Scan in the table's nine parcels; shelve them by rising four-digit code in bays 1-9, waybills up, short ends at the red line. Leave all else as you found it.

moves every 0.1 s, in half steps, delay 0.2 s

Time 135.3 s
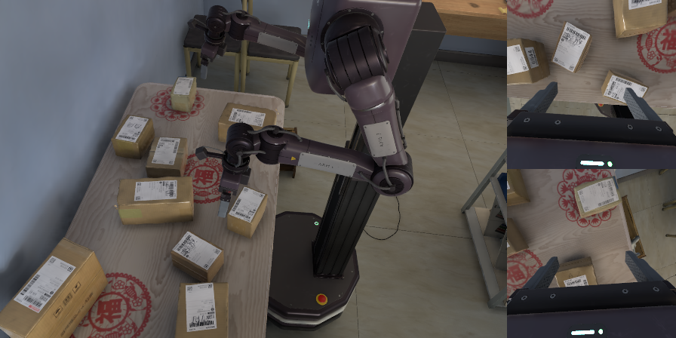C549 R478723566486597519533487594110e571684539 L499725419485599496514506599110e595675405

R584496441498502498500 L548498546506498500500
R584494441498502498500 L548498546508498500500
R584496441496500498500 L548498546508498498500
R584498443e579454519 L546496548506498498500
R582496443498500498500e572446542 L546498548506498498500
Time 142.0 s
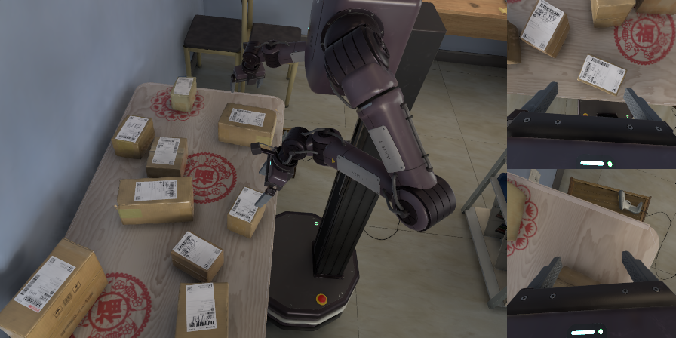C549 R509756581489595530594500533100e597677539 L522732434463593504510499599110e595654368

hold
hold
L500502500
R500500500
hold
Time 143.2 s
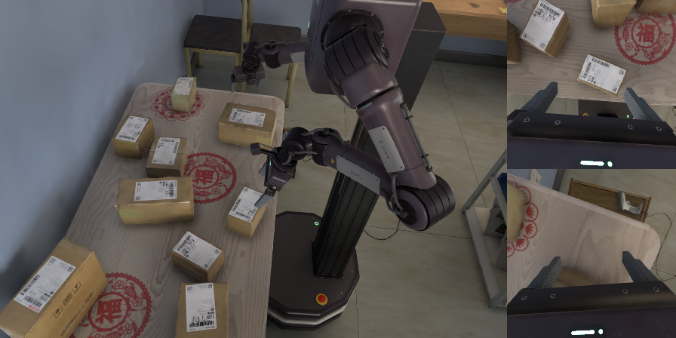C549 R509757581489595531595500533100e597676540 L522733434463593504510500600110e595654368

B485465501
B481458501
B479452502
B477447502
B475443502
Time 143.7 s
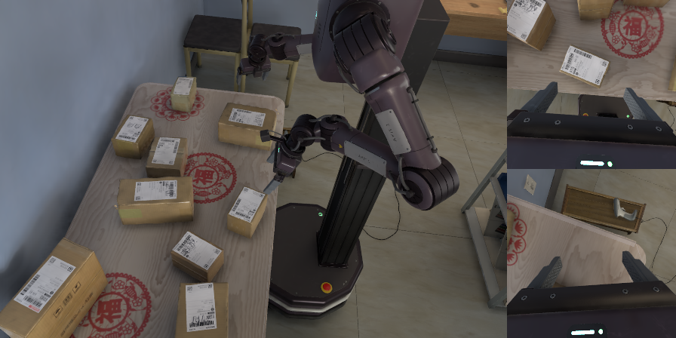C549 R516757597489595531594500533100e605677555 L529733449463593504510499600110e603654384

B474440502
B474440502
B474440502
B474441502
B476445502
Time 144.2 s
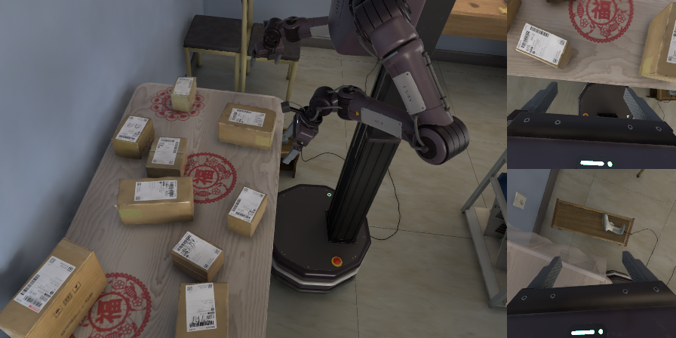C549 R530757628489595531594500534100e619676587 L545733480463593504509500600110e619654415

B478450501
B480455501
B483461501
B486469501
B490478501
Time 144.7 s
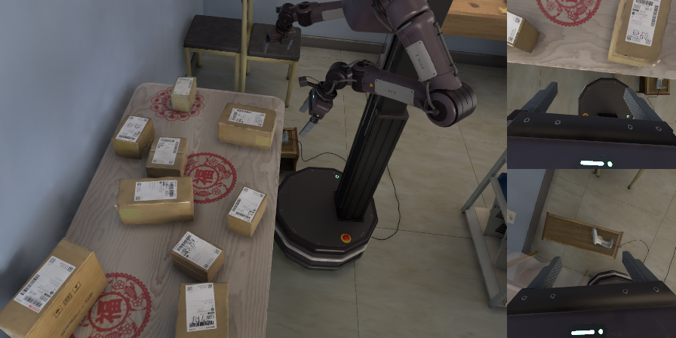C549 R544757657488595530594501534100e632676616 L559733509463593503508500600110e633654444

B494487501
hold
hold
hold
hold
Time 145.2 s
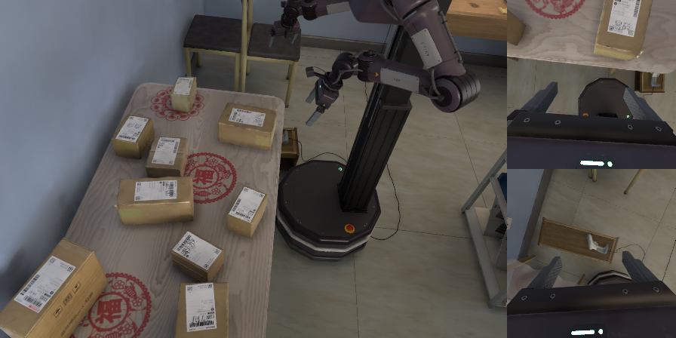C549 R548757667488595530594501535100e637676627 L564733520463593503508500600110e639654455

hold
hold
hold
hold
R500498498
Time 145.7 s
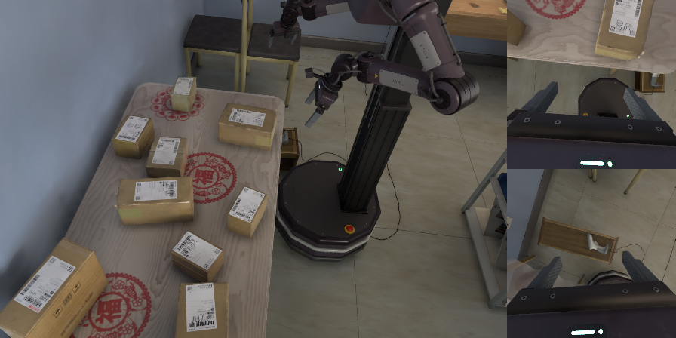C549 R548757667488595530594500535100e637676627 L564733519463593503508500600110e639654455

hold
R502500500
R502506500 L502504500
R502514500e500514500 L502514500e500514500
R500522500e500528500 L500524500e500528500
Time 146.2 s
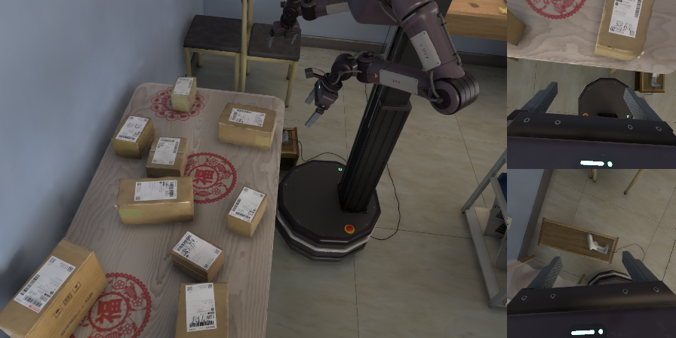C549 R548757667488595530594500535100e637676627 L564733519463593503508500600110e639654455

R500530500e502536500 L500532500e500536500
R500538500e500538500 L502538500e500538500
R502548500e498540500 L502546500e500540502
R502548500e498540500 L500548500e500542502
R500542500e500540500 L500542500e500540500
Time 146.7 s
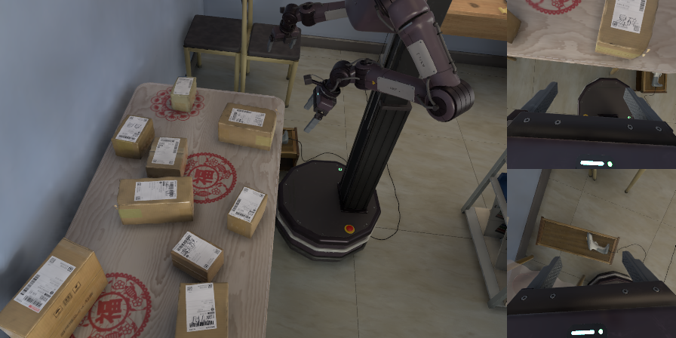C549 R548764667488595530594500535100e637684627 L564740519463593503508500600110e639661455

R500538500e500540500 L502538500e500538500
R500538500e500540500 L502538498e500538500
R502540500e500540500 L502540498e500540500
R502538498e502540500 L500538500e500540500
R502538500e500540500 L502540500e500540500
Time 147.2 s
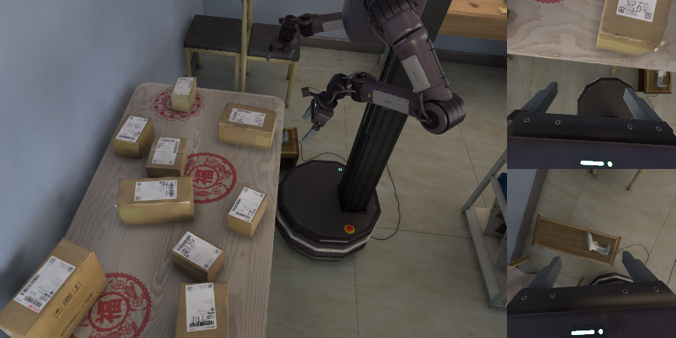C549 R548777667488595530594500535100e636695627 L564753519463593503508500600110e639672455

R500538500e500540500 L502538500e500540500
R500540500e500540500 L502540500e500540500
R500538500e500540500 L500538500e500540500
R502538500e500540500 L500540500e500540500
R502538500e500540500 L500538500e500540500
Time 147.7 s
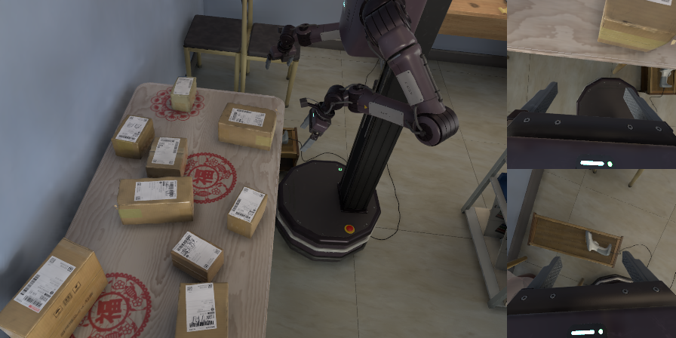C549 R548788667488595530594500535100e636706627 L564764519463593503508500600110e639684455

R502540500e500540500 L502538500e500540500
R500540500e500540500 L502540500e500540500
R500540498e500540500 L502540500e500540500
R500538498e500540500 L500538500e500540500
R502538500e500540500 L500540500e500540500
